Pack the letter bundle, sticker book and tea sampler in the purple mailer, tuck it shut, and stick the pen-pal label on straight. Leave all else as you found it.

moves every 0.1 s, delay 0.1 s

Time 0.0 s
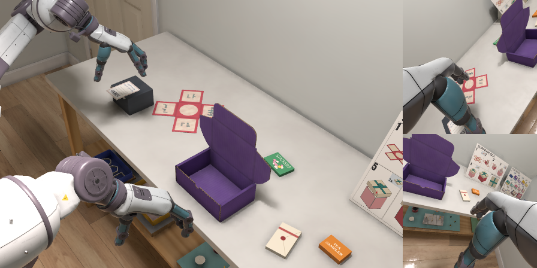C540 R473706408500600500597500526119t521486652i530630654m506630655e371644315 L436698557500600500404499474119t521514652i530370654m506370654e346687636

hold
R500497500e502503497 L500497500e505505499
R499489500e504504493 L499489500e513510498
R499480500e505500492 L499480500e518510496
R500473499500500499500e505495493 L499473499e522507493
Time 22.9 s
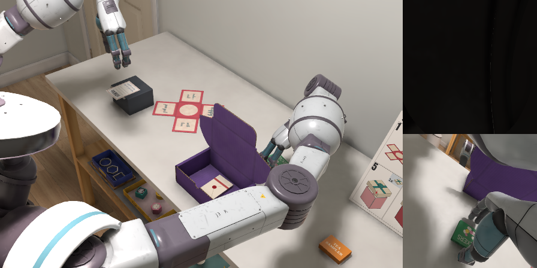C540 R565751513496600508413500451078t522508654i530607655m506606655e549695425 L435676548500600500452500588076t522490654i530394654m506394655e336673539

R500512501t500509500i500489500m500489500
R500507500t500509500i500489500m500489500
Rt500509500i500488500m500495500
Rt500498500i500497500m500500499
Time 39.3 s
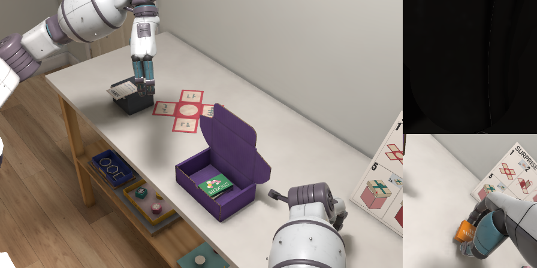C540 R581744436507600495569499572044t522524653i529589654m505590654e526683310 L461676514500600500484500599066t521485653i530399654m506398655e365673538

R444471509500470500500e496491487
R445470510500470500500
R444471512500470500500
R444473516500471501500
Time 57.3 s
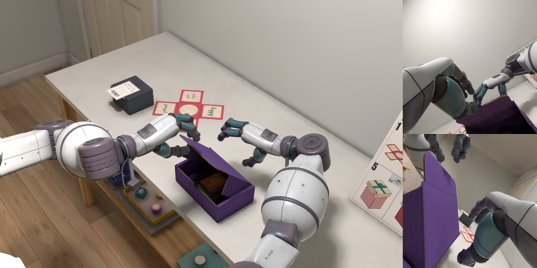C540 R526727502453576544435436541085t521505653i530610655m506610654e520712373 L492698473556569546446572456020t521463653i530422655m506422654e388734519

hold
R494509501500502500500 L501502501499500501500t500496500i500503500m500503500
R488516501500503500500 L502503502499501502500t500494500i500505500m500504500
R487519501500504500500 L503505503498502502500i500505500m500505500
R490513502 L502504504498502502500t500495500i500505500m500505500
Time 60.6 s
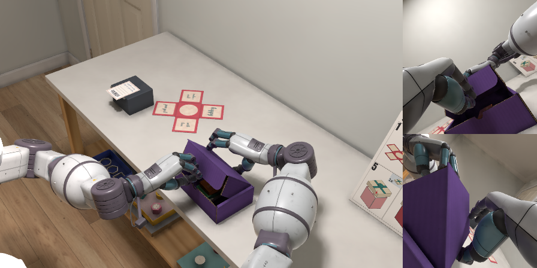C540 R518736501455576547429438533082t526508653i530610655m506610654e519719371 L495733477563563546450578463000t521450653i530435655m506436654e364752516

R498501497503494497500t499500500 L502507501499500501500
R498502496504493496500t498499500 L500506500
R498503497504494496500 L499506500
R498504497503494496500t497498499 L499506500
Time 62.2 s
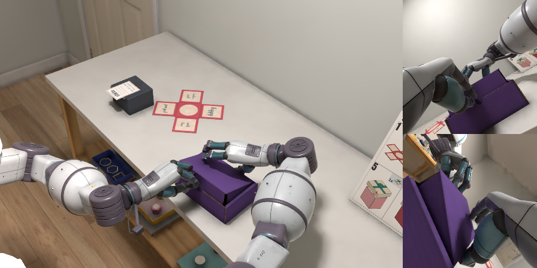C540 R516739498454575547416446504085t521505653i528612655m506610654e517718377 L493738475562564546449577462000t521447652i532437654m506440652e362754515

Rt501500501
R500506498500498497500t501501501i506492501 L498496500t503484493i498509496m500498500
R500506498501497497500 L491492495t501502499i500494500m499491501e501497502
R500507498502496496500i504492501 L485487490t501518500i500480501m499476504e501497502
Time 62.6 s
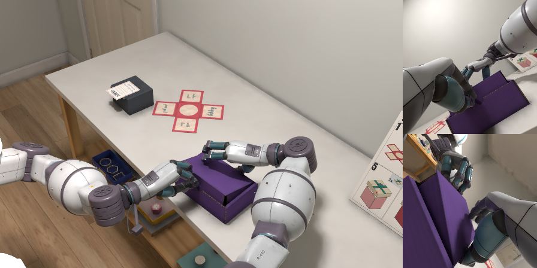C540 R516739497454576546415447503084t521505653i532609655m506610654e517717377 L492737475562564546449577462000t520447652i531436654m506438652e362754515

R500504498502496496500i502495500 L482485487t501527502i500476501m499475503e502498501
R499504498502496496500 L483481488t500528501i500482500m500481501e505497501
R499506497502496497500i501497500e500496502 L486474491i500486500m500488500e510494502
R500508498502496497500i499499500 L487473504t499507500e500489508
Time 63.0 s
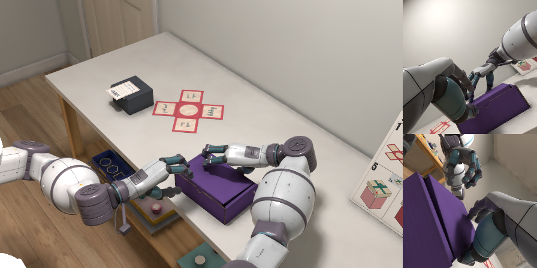C540 R516741497455576547414450497082t522506654i534606655m506610654e517717378 L486731470562564545449577462040t521473653i531413655m505413655e363753516

R500508498502496497500i498500500 L485480524t500502500i499495500m500496500e479482516
R500508499502497497500i499500500 L482492544500499500500e454477522
R499509500i499499500 L479497556500499499500t501499500i499501499e437473523
R499509501i499499501 L477502559i500501500e429470521
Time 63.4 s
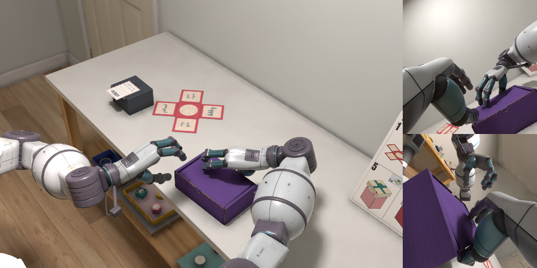C540 R516743496454576547413452492083t522506654i531609654m506610654e517717379 L480724481562564546449577462050t521477653i530407655m505408655e356747521

L474505559501500499500e426468516
R501502501i501498501 L471505557501500498500e426465511
R504491500499500498500 L468505556e426461506
R510479496t500501500i501498500m500499500 L465505554500499498500e429458502
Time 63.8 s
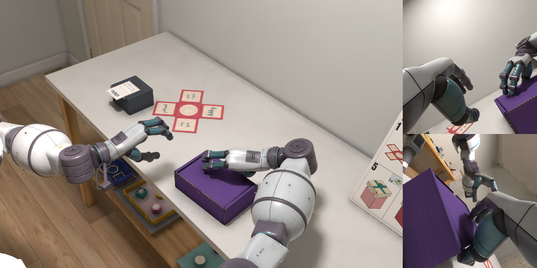C540 R517743496454575547413452492084t522506654i530611655m506610654e517717379 L469725504563562547450578462049t522476653i530408655m505408655e327734528

R516470490500501499500t500505500i500498500m500498500 L463504552e432455497
R520469485497505500500t500500499i499501499m500501500 L462504551501499499500e435452494
R521470484493511500500m500501500 L462505550501500499500e441450490
R519474485490518499500t499497500 L461506550501500499500e446448488
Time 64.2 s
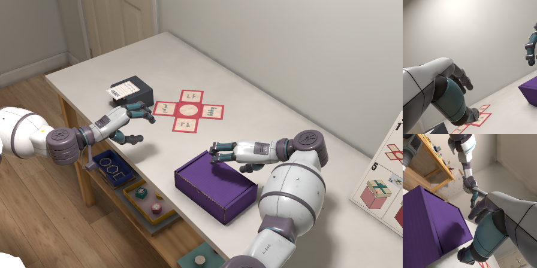C540 R523732492456577546412452497080t522508653i530609655m506610654e519711377 L453727525563561548452579462049t522476653i530408655m505408655e299716527

R514478487488522498500i500501500 L460506549501500499500
R509483487486525499500 L460505549501499499500
R507486487486526499500e511485454 L460505550501499499500
R505491486486526499500e510481455 L462506551
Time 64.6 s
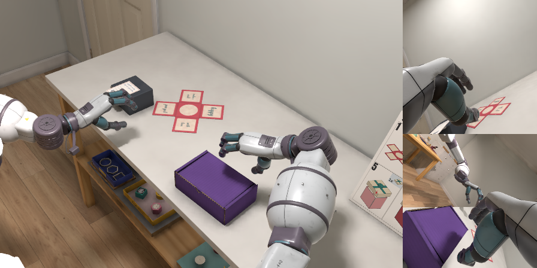C540 R529725487470585543414456527084t521506653i530610654m506610654e525706361 L439729542564560549453580463049t522476653i530408655m505408655e279696521

R502495486486526499500 L463506552501499499500
R500498485485526499500 L465505553
R500500485485525499500 L467505555501499499500
R501502484485525499500e503473470 L471504553
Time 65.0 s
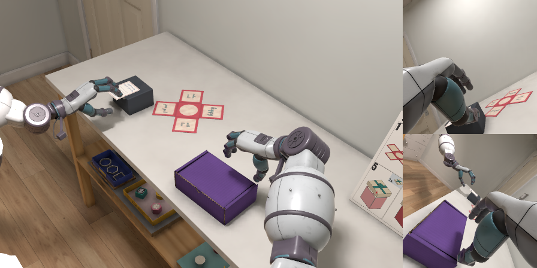C540 R531723480487595530433470568084t521506653i530610654m506610654e528698345 L422731566564558550455581464049t522476653i530408655m505408655e270680516

R501505483485525498500 L476504547501499500500
R502506482486525498500 L484502533
R504507482486523499500 L492501516
R505505486489518499500 L498500504
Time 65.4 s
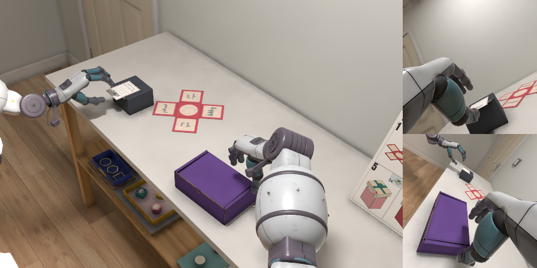C540 R532725472497599512461488591084t521506653i530610654m506610654e529687335 L413733582564558551455582464049t522476653i530408655m505408655e268675514

R503502493
hold
R500501500500500500500
R500500500
hold
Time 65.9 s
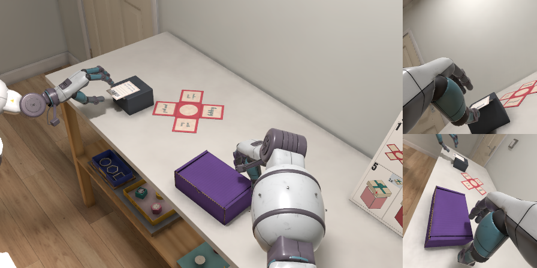C540 R533726469498600505472495596084t521506653i530610654m506610654e529683332 L413733582564558551455582464049t522476653i530408655m505408655e268675514

L499500499
L494500496
L488500492
L485500490
L486500491
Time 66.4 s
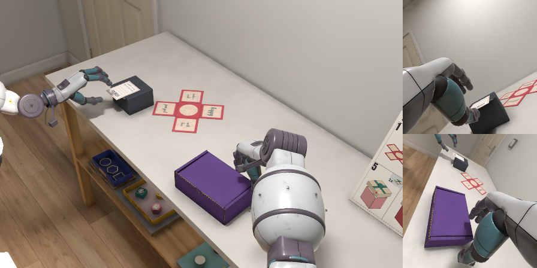C540 R533726469498600505472495596084t521506653i530610654m506610654e529683332 L411733581564558551455582464049t522476653i530408655m505408655e267672513

L492500494
L497501498500499500500
hold
L500501501500500500500
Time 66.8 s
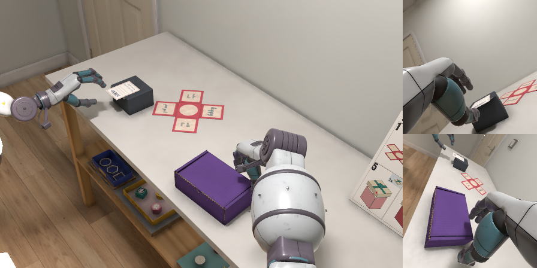C540 R533726469498600505472495596084t521506653i530610654m506610654e529683332 L407733578564557552455582464049t522476653i530408655m505408655e266668511

hold
hold
hold
Rt500502500i500496500m500497500 L505508504t500497500i500504500m501504500
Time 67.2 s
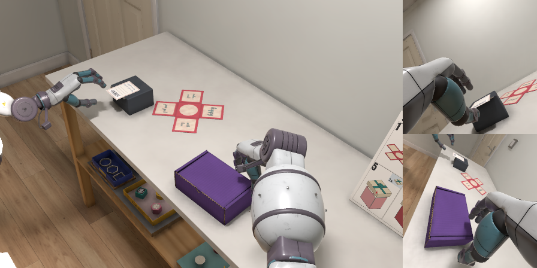C540 R533726469498600505472495596084t521506653i530610654m506610654e529683332 L407733578564557552455582464049t522476653i530408655m505408655e266669511

Rt500504500i500495500m500495500 L511516508t500496500i500506500m501505500
Ri500495500 L513519511t500496500i500506500m500505500
Rt500504500i500495500m500495500 L512514510t500497500i500506500m500505500
Rt500504500i500495500m500495500 L510509509t500497500i500506500m500505500
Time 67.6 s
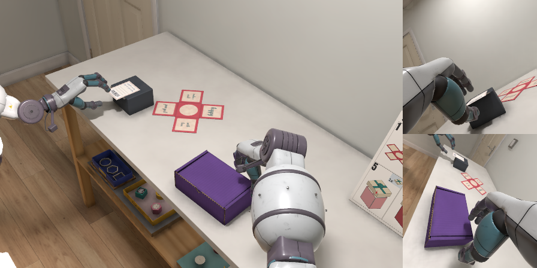C540 R533726469499600505472495596077t521509653i530606654m506606654e529683332 L411738581564558551455582464041t522473653i530413655m506412655e268675514

Ri500495500m500495500 L509507507t500497500i500506500m500505500
Rt500504500i500495500m500495500 L506504505t500497500i500506500m500505500
Rt500504500i500495500m500495500 L503502502t499496500i500506500m500505500
Rt500504500i500495500m500495500 Li500506500m500505500
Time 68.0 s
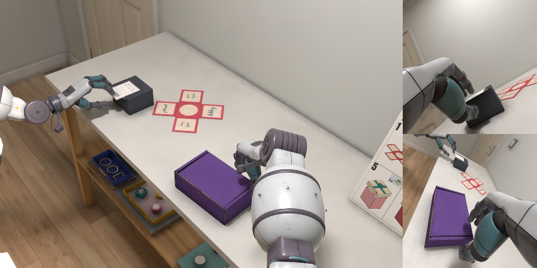C540 R533726469499600505472495596066t521513653i529599654m506600654e529683332 L414741584564558551455582464030t522470653i530421655m506419655e270680516

Rt500504500i500495500m500495500 L500499499t500496500i500506500m500505500
Rt500504500i500495500m500495500 L500498500t500496500i500506500m500505500
Rt500504500i500495500m500495500 L500498500t500496500i500506500m500505500
Rt500504500i500495500m500495500 Lt500496500i500507499m500505499
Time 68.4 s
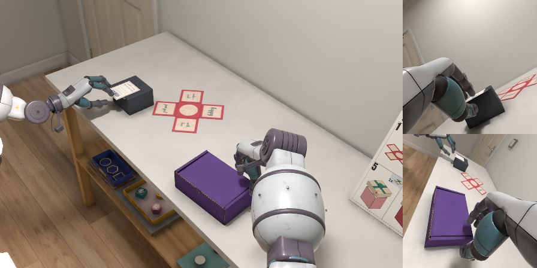C540 R533726469498600505472495596055t521518653i529593654m506593654e529683332 L414740584564557551455582464019t521465653i530428655m506425655e270680516

Rt500505500i500495500m500495500 L500499500t500495500i500507499m500505499
Rt500505500i500495500m500495500 L500499500t500495500m500505500
Rt500505500i500495500m500495500 Lt500495500i500502500m500504500
Rt500505500i500495500m500495500 L500499500t500495500m500504500
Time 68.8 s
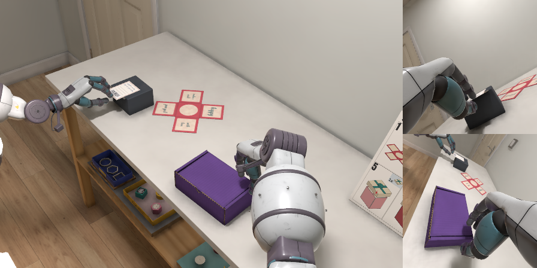C540 R533726469498600505472495596043t521523653i529587654m506587654e529683332 L414740584564557551455582464006t522460653i530436654m506431654e270680516

Rt500505500i500495500m500495500 L500499500t500495500m500504500
Rt500505500i500495500m500495500 Lt500495500
Rt500505500i500495500m500495500 L500499500t500495500
Rt500506500i500495500m500495500 Lt500495500
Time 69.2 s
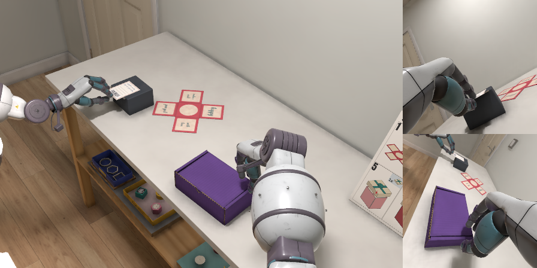C540 R533726469498600505472495596031t522529654i529580655m506581654e529683332 L414740584564557551455582464000t522454653i530436654m506435654e270680516

Rt500506500i500495500m500495500 L500499500t500495500
Rt500506500i500495500m500495500 L500499500t500498500i500502500m500501500
Rt500506500i500495500m500495500 L500498500t500494498i500505498m500502499
Rt500506500i500495500m500495500 L500497500t501491497i499507498m500503499
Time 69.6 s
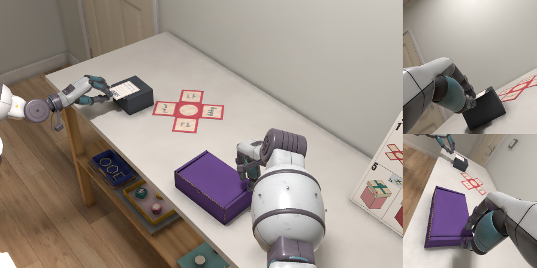C540 R533726469498600505472495596018t522536654i529574655m506575654e529683332 L414739584564557551455582464000t522451654i530435655m506436654e270680516

Rt500506500i501495500m500495500 Lt501492497m500502499
Rt500506500i501495500m500495500 Lt500498499i500502499m500499500
Rt499506500i500495500m500495500 Lm500499500
Rt499506500i500495500m500495500 Li500502499
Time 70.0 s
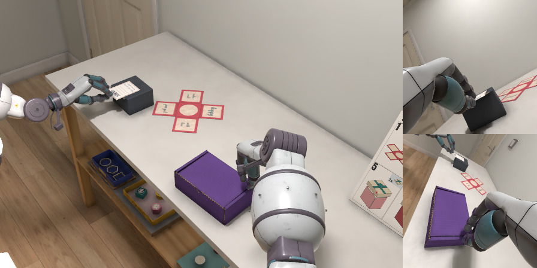C540 R533726469498600505472495596005t522543654i530569655m506569655e529683332 L414739584564557551455582464000t521450653i530436655m506437654e270679516

Rt500506500
Rt500506500
Rt500504499i500497499 L500499500
Rt501507498i499495498m500498499 L500498500
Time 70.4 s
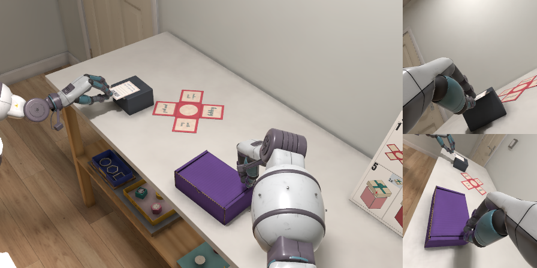C540 R533726469498600505472495596000t521549654i530565655m506565655e529683332 L414739584564557551455582464000t521450653i530435655m506437654e270679516

hold
Rt501504499i500497499
Rt501503499i500498499
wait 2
Ri500497499
Rt500503499 L500499500
L500498500
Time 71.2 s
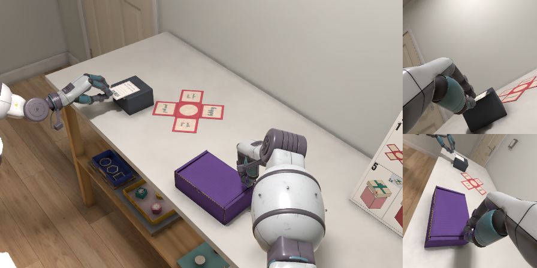C540 R533726469498600505472495596000t521550653i530565655m506563654e529683332 L414738584564557551455582464000t521450653i530435655m506437654e270679516

hold
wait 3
L500499500
L500498500
hold
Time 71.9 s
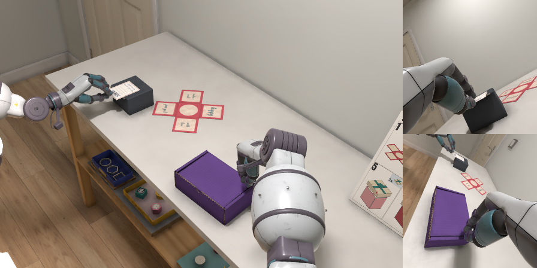C540 R533726469498600505472495596000t521550653i530565655m506563654e529683332 L414737584564558551455582464000t521450653i530435655m506437654e270679515

L500499500
hold
Ri500498499
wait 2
Lt501499500i500500499m500498501
Lt500508500i500490501m500489501
Lt501517501i500484501m500479501
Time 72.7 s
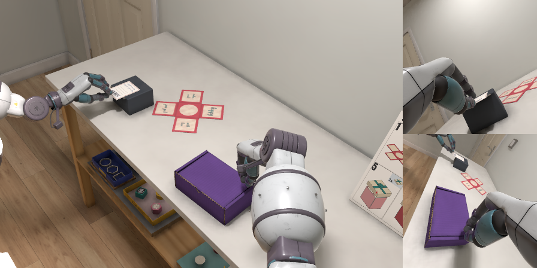C540 R533726469498600505472495596000t521550653i530565654m506563654e529683332 L414737584564557551455582464000t521450653i530435655m506437654e270679515

Lt500521500i500482500m500483500
Li500484499m500486500
Lm500492500
Li500495500m500495500
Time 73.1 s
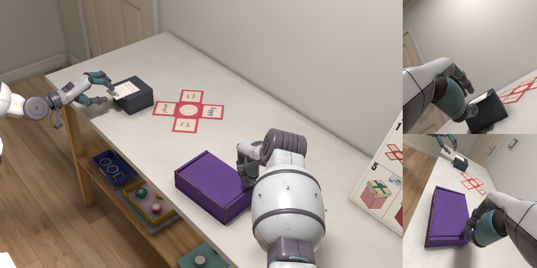C540 R533726469498600505472495596000t521550653i530565654m506563654e529683332 L414737584564557552455582464033t521470653i530417655m506417654e270679515

hold
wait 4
Ri500497499
L501501501
L501502502
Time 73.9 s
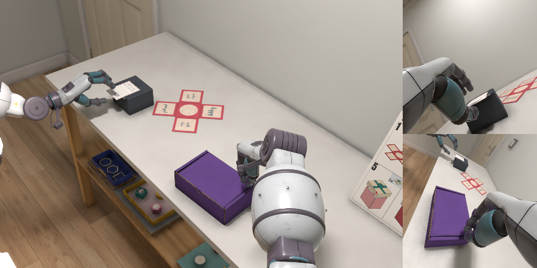C540 R533726469498600505472495596000t521550653i530565654m506563654e529683332 L414737584564557551455582464041t521472653i530412654m506412654e270679515

Rt501503499i499497499 L502503503500501500500
L502503503
L502502503
L501502502
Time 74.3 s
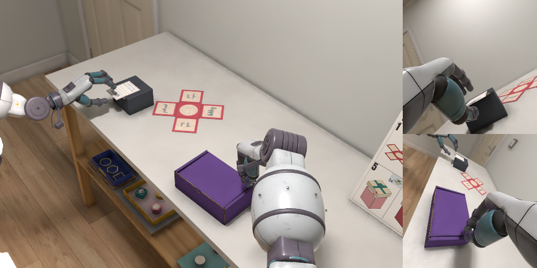C540 R533726469498600505472495596000t521550653i530565655m506563654e529683332 L415738585564557551455582464041t521472653i530412654m506412654e270680516

hold
hold
hold
L504502503t500499500i500501500m500502500
L508505506t500495500i500505500m500505500
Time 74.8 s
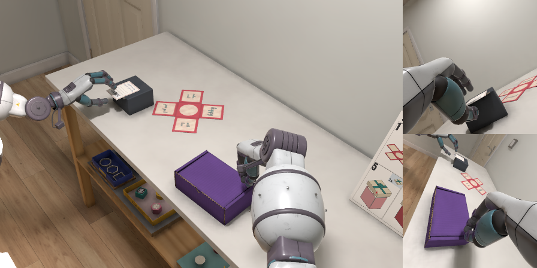C540 R533726469498600505472495596000t521550653i530565654m506563654e529683332 L415738586564557551455582464041t521472653i530412654m506412654e271681516

L510508508
L509507508i500505500m500505500
L505504505t500497500i500505500m500505500
Rt500502499i500498499 Lt500497500i500505500m500505500
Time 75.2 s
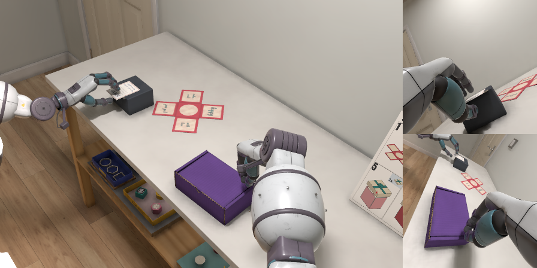C540 R533726469498600505472495596000t521550653i530565654m506563654e529683332 L418741588564558551455582464031t521468653i530417655m506417654e273686518

L500499500t500497500i500505500m500505500
Lt500497500i500505500m500505500
L500499500t500496500i500505500m500505500
Ri500498500 L500499500t500496500i500505500m500505500
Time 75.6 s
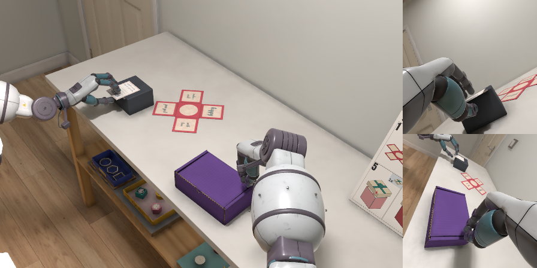C540 R533726469499600505472495596000t521550653i530565654m506563654e529683332 L419741589564557551455582464023t521465653i530422655m506422655e273686518

Lt500496500i500505500m500505500
Rt501503499 L500498500t500496500i500505500m500505500
Lt500496500i500505500m500505500
Lt500496500i500505500m500505500
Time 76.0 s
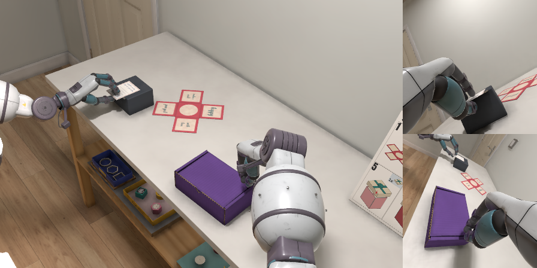C540 R533726469498600505472495596000t521550653i530565655m506563654e529683332 L419741589564558551455582464011t522460653i530429655m506429655e273686518

Lt500496500i500506500m500505500
L500499500t500496500
Ri500497499 Lt500498500i500502499m500502499
L500500500t500494498i500504498m500502498
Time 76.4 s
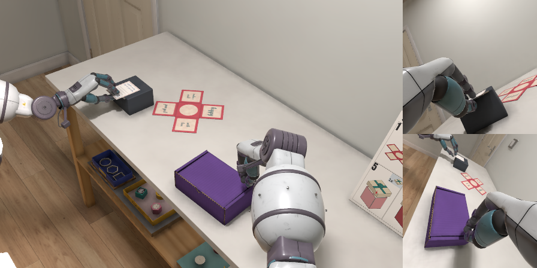C540 R533726469498600505472495596000t521550653i530565655m506563654e529683332 L419740589564557551455582465003t522457653i530434655m506433655e273686518

L500500500t501491497i500506497m500504498
Lt501490497i499507497m500504498
Ri500498499 L500499500t501491497i499508497m500506498
L500499499i499508497
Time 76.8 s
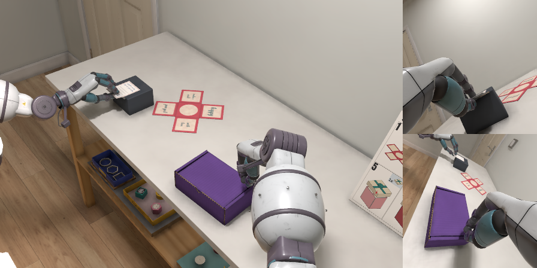C540 R533726469498600505472495596000t521550653i530565655m506563654e529683332 L419740589564557551455582465000t522454652i530435654m506434655e273686518

L500498499
hold
L499499499
hold
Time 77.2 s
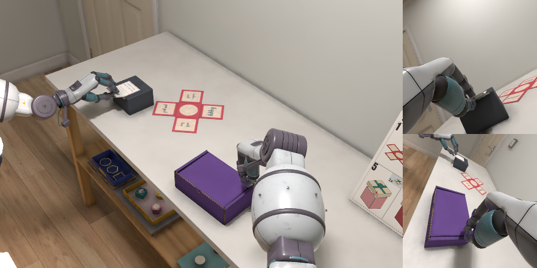C540 R533726469498600505472495596000t521550653i530565655m506563654e529683332 L419739589564557551455582465000t521453652i529435654m505435655e273686518

hold
L497491497
L494481495
L490472492
